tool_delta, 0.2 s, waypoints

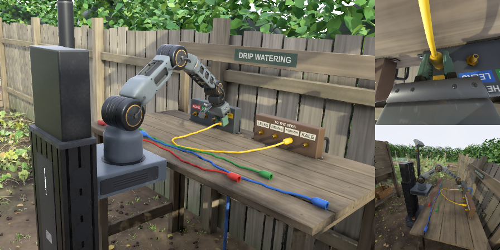R 189 427 1720, 30 91 27, -66 0 75, 24. Base. Camera 484, 1 25 97, 100 -4 0

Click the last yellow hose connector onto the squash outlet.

R483500507500498500477 B500500500
